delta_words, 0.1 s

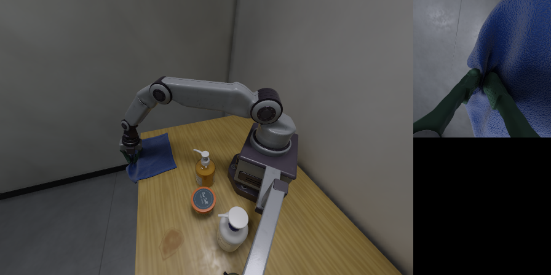R -369 550 422, -27 96 -9, 91 29 29, 7. Camera 1301, 0 69 73, 100 0 0

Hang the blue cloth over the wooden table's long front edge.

R left 6 down 14 near 2 tipaway 0 open 1
